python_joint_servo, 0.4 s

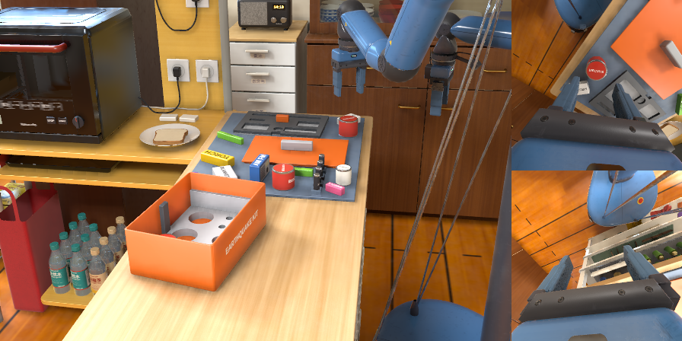R joints 1 -50 144 0 -94 -1, 145 -218 119, 0 0 -100, 0 100 0, 94. L joints -51 27 81 0 -108 5, 401 -180 148, 0 0 -100, 72 69 0, 61. Torso joints 794. Base. Camera -119 1525 707, 40 -82 -42, -90 -43 -3
right.servo_j([0.014, -0.875, 2.517, -0.004, -1.642, -0.015])
right.gripper.move(0.094)
left.servo_j([-0.889, 0.466, 1.413, 0.002, -1.880, 0.083])
left.gripper.move(0.061)
torso.move(0.794)
base.move(0.000, 0.000, 0.000)

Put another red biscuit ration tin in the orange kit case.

right.servo_j([0.013, -0.875, 2.520, -0.005, -1.644, -0.013])
left.servo_j([-0.892, 0.452, 1.397, 0.002, -1.849, 0.085])
left.gripper.move(0.070)
